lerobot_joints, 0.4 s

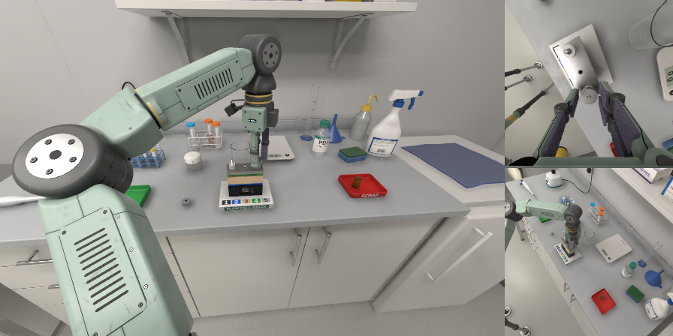R joints -25 118 71 90 61 107 -122, 645 -220 147, 0 0 -100, 74 -67 0, 33. Torso joints 573. Base. Camera 237 -34 420, 76 -32 -57, -39 -92 0
{"j1.pos": -24.5, "j2.pos": 118.2, "j3.pos": 70.9, "j4.pos": 89.6, "j5.pos": 60.6, "j6.pos": 106.7, "j7.pos": -122.3, "grip.pos": 28, "t1.pos": 572.6, "forward.pos": 0.0, "left.pos": 0.0, "turn_left.pos": 0.0}

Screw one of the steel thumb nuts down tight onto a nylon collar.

{"j1.pos": -23.6, "j2.pos": 116.0, "j3.pos": 69.0, "j4.pos": 89.6, "j5.pos": 62.5, "j6.pos": 108.8, "j7.pos": -106.2, "grip.pos": 13, "t1.pos": 572.6, "forward.pos": -0.1, "left.pos": 0.0, "turn_left.pos": 0.0}
